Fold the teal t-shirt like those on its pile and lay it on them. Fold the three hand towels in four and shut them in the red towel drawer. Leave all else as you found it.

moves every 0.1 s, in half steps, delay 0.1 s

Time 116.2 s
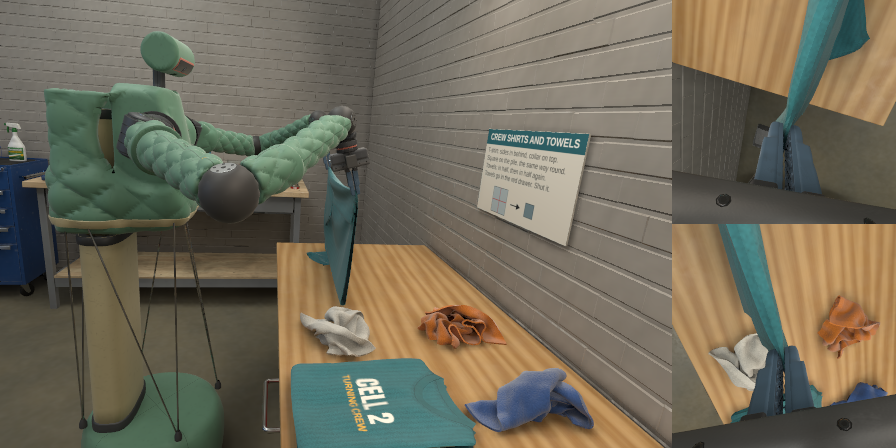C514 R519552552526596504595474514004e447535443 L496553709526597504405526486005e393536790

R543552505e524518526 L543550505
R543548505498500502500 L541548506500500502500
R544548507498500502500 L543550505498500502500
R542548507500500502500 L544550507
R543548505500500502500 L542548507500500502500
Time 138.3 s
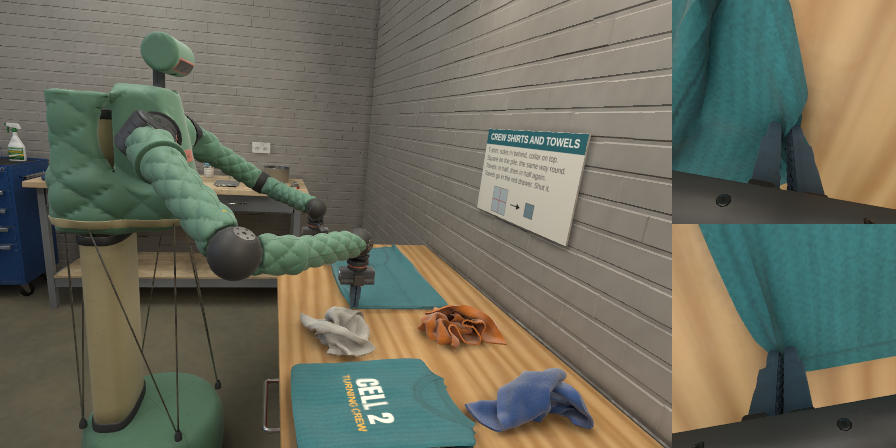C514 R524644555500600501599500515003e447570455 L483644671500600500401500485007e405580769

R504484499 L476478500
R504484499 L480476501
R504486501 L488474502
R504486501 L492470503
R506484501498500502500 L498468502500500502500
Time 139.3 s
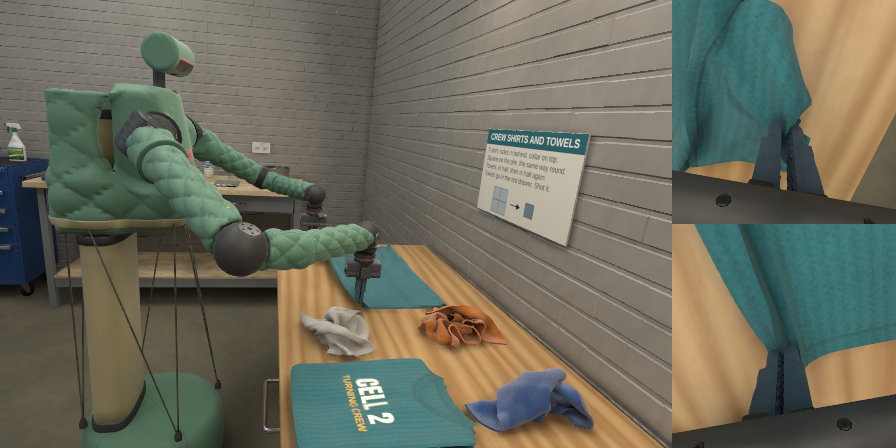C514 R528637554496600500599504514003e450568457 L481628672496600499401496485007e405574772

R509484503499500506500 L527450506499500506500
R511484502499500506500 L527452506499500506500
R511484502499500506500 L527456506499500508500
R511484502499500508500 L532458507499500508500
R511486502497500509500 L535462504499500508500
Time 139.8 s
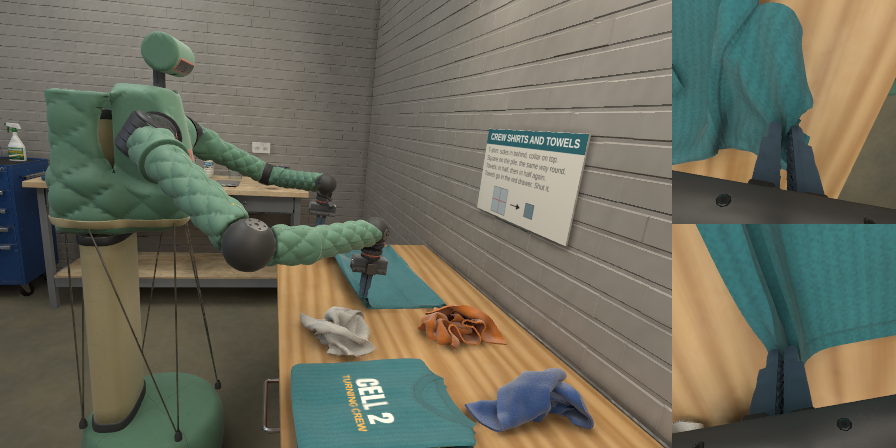C514 R531634555490599499598510514003e454566459 L489616674489599499402489485007e411569771

R512486502498500511500 L539464506500500510500
R515486504497500509500 L546464507498500511500
R516486501497500509500 L550464508497500509500
R515488504499500508500 L552466510499500508500e548478472
R515488504500500510500 L556466509499500508500e555456475
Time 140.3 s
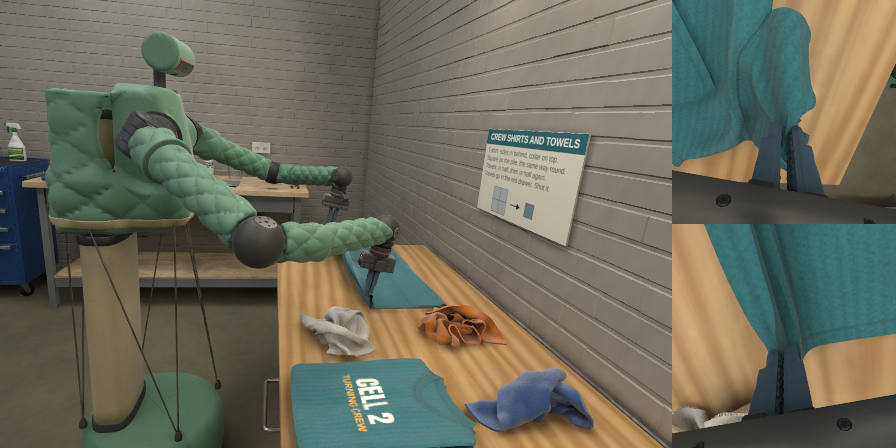C514 R535631555481598497597519514003e458565464 L501608675481598497403481486007e420565766

R517488503498500511500 L562468508499500508500e556456471
R516488501497500509500 L560470511499500508500e554458469
R511492502 L535482506e537474476
R502494502500500502500 L511490504
hold
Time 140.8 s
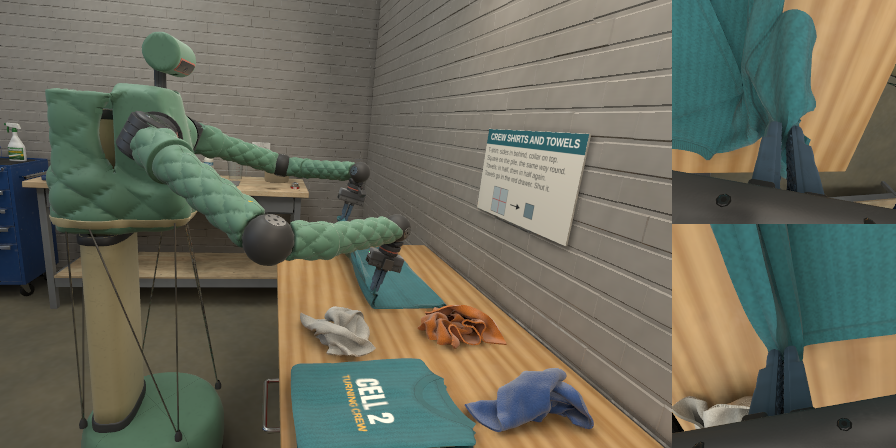C514 R540630556475597497596526514003e462565469 L514602677474597497404474486007e431555761

L496496501
hold
hold
hold
R498498500
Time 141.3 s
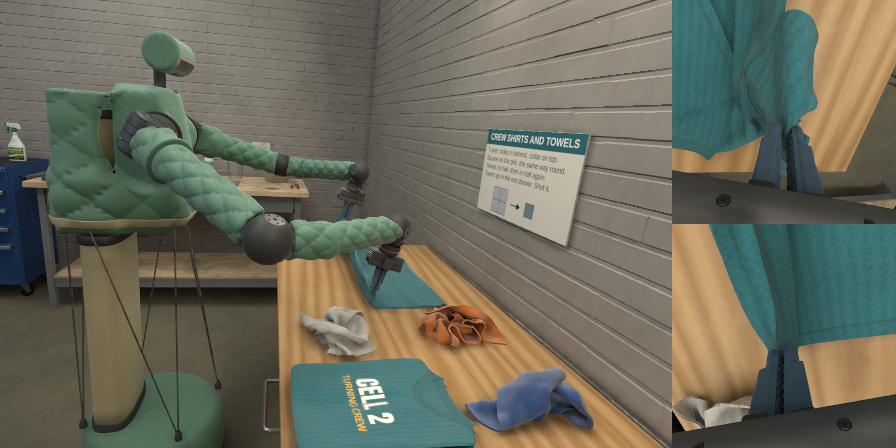C514 R539629556474597497596526514003e462565469 L514602677475597497404475486007e431555761

hold
hold
hold
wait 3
R504498501498500502500 L523498504498500502500
R512498502499500504500 L550500508499500504500
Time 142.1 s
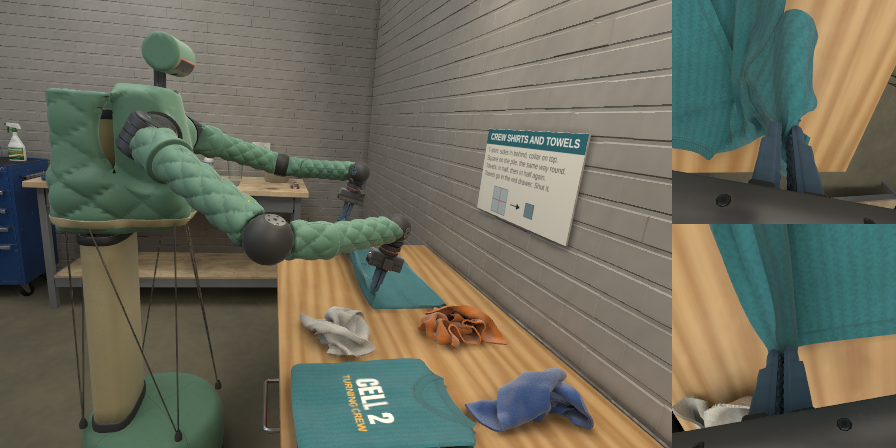C514 R539630556474597497596526514003e462565469 L515602677475597497404474486007e431555761

R519500505499500504500 L564502508499500506500e552474457
R519502503499500504500 L562504506e552464459
R515500504499500504500 L558504509501500504500e548478456
R512498502499500504500 L554508508499500504500e545498450
R513498504499498504500 L552508508
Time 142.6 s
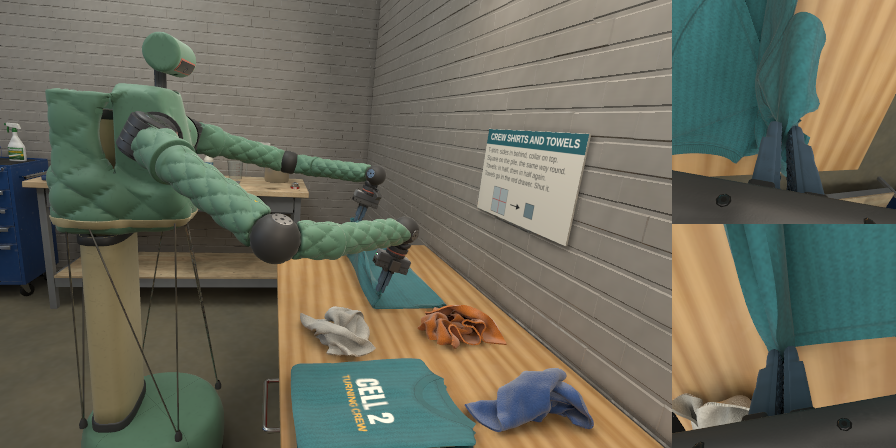C514 R544631557470595496594530513003e466565474 L531604679469595496406469486007e440549754

R515500504499500504500 L550510508500500502500
R515500504499500504500 L548512507501500504500
R512502502499500504500 L546514507499500504500
R513502504499500506500 L546518507499500504500
R511504504499500506500 L542522507
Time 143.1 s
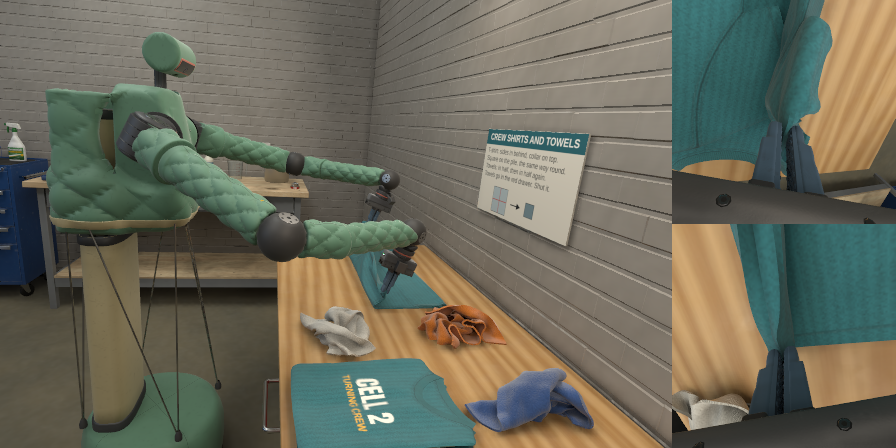C514 R549632557466594495593534513003e469565479 L544607681466594495407465486007e449550744

R511504502499500506500 L541530506500500502500
R511504502499500506500 L541536506501500504500
R511504502499500508500 L537540504499500504500
R511506504499500508500 L533542505499500504500
R509506503499500506500 L529542505501500504500
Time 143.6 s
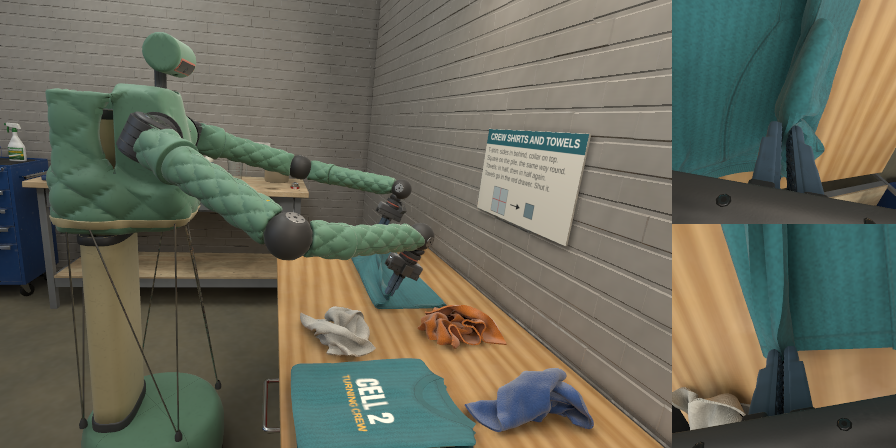C514 R552634558460591495591540513003e472566484 L556617682462592494409461486007e456552731

R507504503499500506500 L527538504
R504504501499500506500 L521534505500500502500e534506420
R505504503499500504500 L517530505
R505504503499498504500 L517528503500502502500
R505504503499498504500e523494543 L515530504
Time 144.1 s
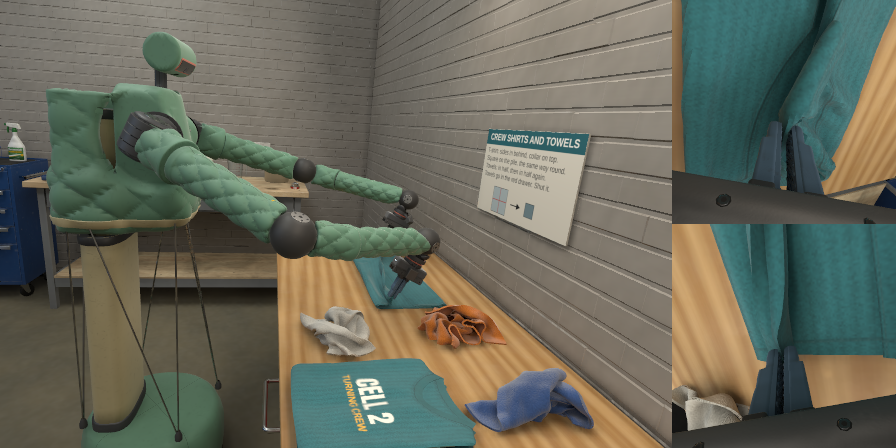C514 R554636558455589494588545513003e474567490 L563627683459591494410458486007e462554718

R504504501499500504500e525488541 L512530502500500502500
R502502502499500504500e522490539 L509526505
R500504502499500504500e521496541 L504526501498500502500
R500502502499500504500e517504542 L500522502
L496512501
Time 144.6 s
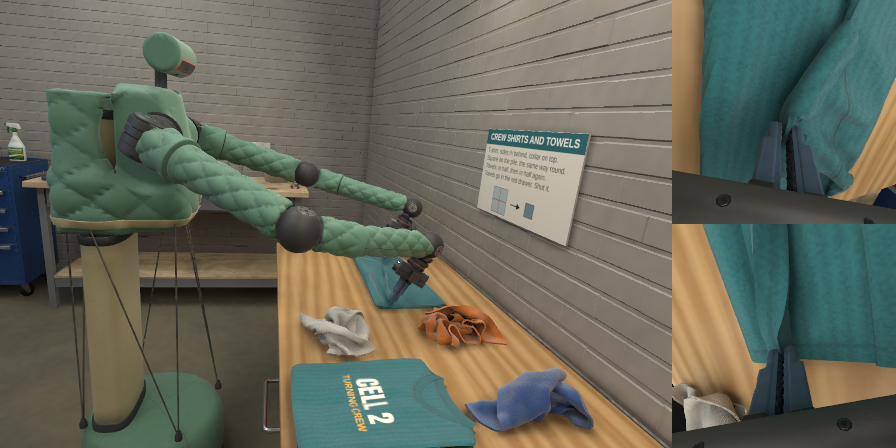C514 R556638558452587493586549513003e477564493 L567635684456590493411456487007e466556706

hold
hold
hold
R498498500
hold
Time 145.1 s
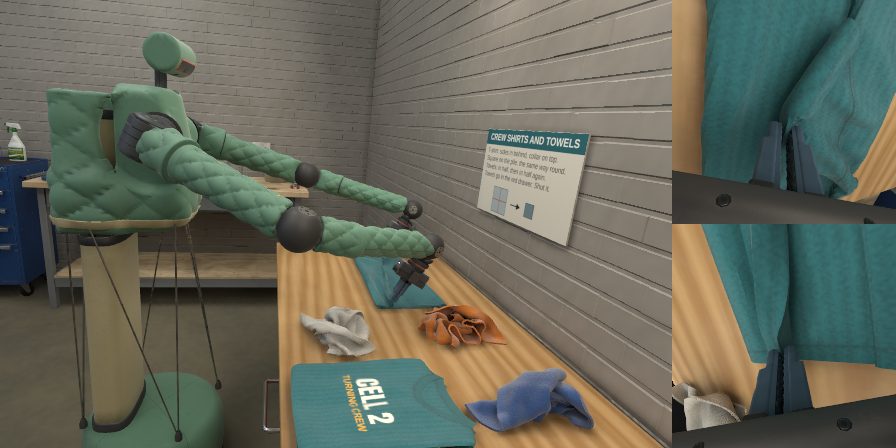C514 R556638558451587493586550513003e477564494 L567637684456590493411456487007e466557704

hold
hold
R490488502500500498500 L482476499500500498500
R484482501501500496500 L467456499501500496500
R480476499501500494500 L456442501501500496500
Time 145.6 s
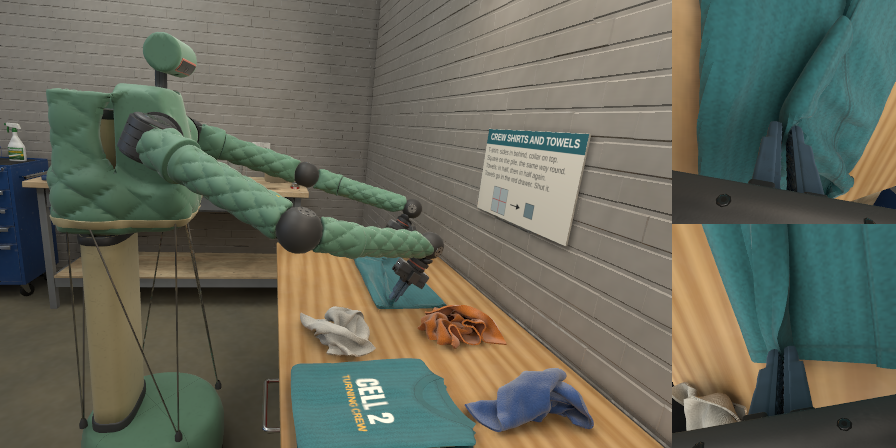C514 R555638558452587493586549513003e477564493 L565634684457590494411457487007e465557707

R477476498501500494500 L451440498499500496500
R477478498501500494500 L449442496499500496500e480488550
R477482498501500494500 L449448496499500496500
R477484498501500494500 L447452496499498496500
R477488498501500494500 L447460496499498496500
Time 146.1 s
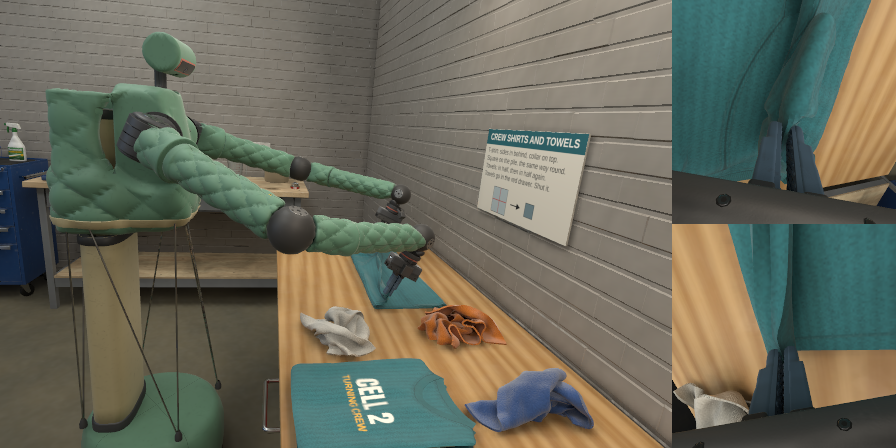C514 R550633558458590494589543513003e473562485 L553620683462592495409461487007e456554730

R475490498501502494500 L444468495499500496500
R473492498501500494500 L442472495501500494500
R475494498503500491500 L443476497501500492500
R473496498503500491500 L441476495501500492500e475498534
R473496496501500492500 L441478495501500492500e475498532
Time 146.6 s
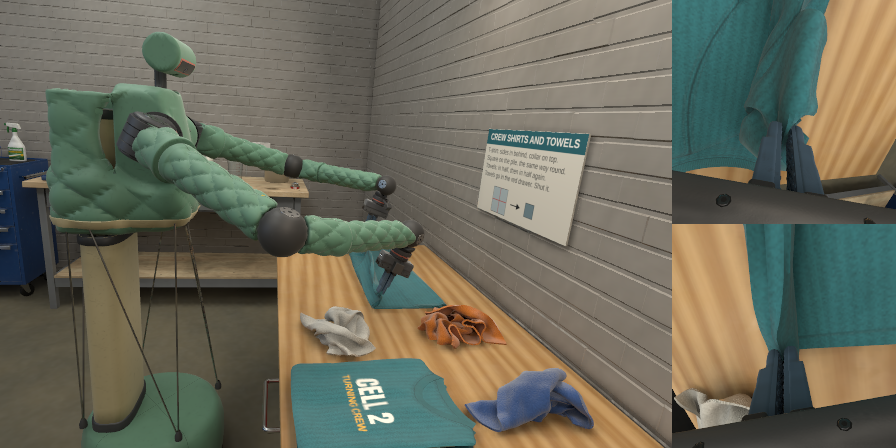C514 R544632557464593495592536514003e469562477 L539613681468595496406468486007e446553745

R473496498501500492500 L441480495501500492500e474500530
R471496499501500492500 L439484496501500492500
R471496497501500492500 L436486494501500492500
R471496497501500492500 L434488494501500492500
R469496495501500492500 L434492494501500492500
